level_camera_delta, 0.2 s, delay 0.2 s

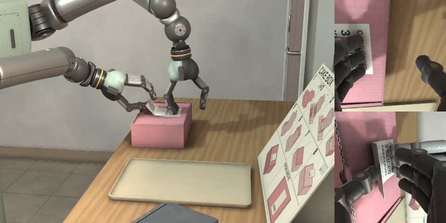R -65 392 1369, 89 44 16, 45 -89 -7, 23, tips 0 -22 144, 23 15 146, 0 19 147, -23 17 146. L 57 412 1354, 13 99 -2, 98 -13 -15, 65, tips 0 43 145, 23 -41 146, 0 -40 146, -23 -41 146. Base. Camera 508, 0 30 95, 100 2 0

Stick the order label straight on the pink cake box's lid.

R501500501500500500512t500490501i500504501m500502500r500502500 L500509501500500498504t500500500i500497501m500496501r500496501 B500500500
